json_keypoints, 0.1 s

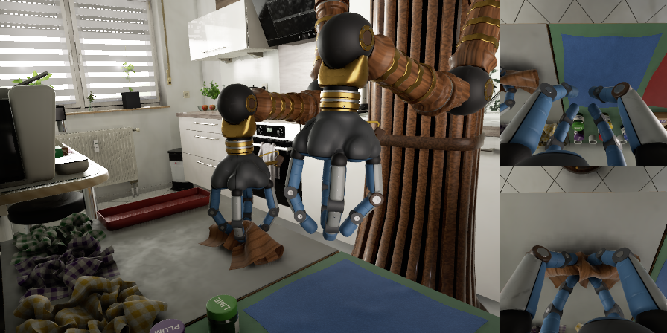R 700 -102 793, 0 0 -100, 82 58 0, 37, tips 0 -29 175, 25 -1 174, -1 27 174, -25 1 174. L 744 139 883, 13 -2 -99, -57 82 -10, 34, tips 0 27 179, 27 0 179, 0 -27 179, -26 0 179. Base. Camera 1197 411 1100, -70 -68 -22, -69 72 -5
{"right": {"points": [700.4, -102.0, 912.5, 677.1, -118.7, 792.6, 723.6, -86.0, 792.5], "thumb": [0.0, -29.5, 175.1], "index": [25.3, -1.2, 174.1], "middle": [-1.0, 26.9, 174.3], "ring": [-25.1, 0.6, 173.6]}, "left": {"points": [728.5, 141.8, 1002.2, 729.1, 160.9, 880.8, 759.7, 117.0, 885.9], "thumb": [0.0, 26.7, 178.7], "index": [27.0, -0.3, 178.9], "middle": [0.3, -26.7, 179.2], "ring": [-26.3, 0.0, 179.0]}, "base": [0.0, 0.0, 0.000]}

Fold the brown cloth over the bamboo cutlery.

{"right": {"points": [700.5, -101.6, 917.8, 680.1, -116.2, 797.9, 720.7, -87.7, 797.8], "thumb": [0.0, -26.5, 175.1], "index": [20.3, -0.2, 173.1], "middle": [0.0, 21.9, 173.3], "ring": [-21.1, -0.4, 173.6]}, "left": {"points": [728.3, 141.7, 1002.2, 728.9, 161.0, 880.7, 759.7, 116.9, 885.9], "thumb": [0.0, 26.6, 178.8], "index": [28.0, -0.4, 179.3], "middle": [0.4, -26.9, 179.2], "ring": [-26.8, -0.5, 178.6]}, "base": [-0.2, 0.0, 0.000]}
